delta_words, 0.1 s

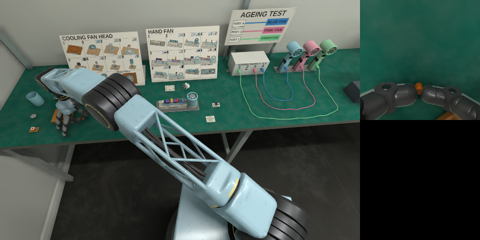R -533 784 530, -1 100 -1, -65 -2 -76, 3, tips 0 -15 158, 30 116 164, 0 11 160, -30 114 165. Camera 796, 0 83 55, 100 0 0

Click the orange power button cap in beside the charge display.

R right 0 close 3t500503498i500495503m500496498r500497503
